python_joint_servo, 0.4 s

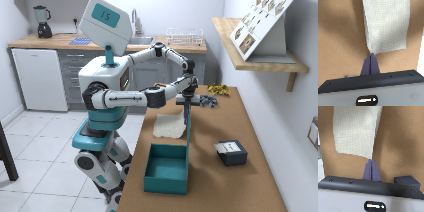R joints 100 14 -98 80 100 -86 -26, 495 -30 910, 0 0 -100, 100 2 0, 2. L joints 105 42 -105 95 101 -84 -38, 491 212 909, 1 0 -100, -100 -2 -1, 3. Torso joints 310. Base. Camera 477 -1290 1673, -10 88 -47, 99 11 0
right.servo_j([1.741, 0.236, -1.707, 1.393, 1.749, -1.506, -0.448])
right.gripper.move(0.002)
left.servo_j([1.837, 0.725, -1.834, 1.656, 1.757, -1.468, -0.655])
left.gripper.move(0.003)
torso.move(0.310)
base.move(0.000, 0.000, 0.000)

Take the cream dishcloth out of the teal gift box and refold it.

right.servo_j([1.768, 0.267, -1.718, 1.532, 1.768, -1.490, -0.346])
right.gripper.move(0.000)
left.servo_j([1.854, 0.795, -1.829, 1.800, 1.748, -1.474, -0.580])
left.gripper.move(0.005)
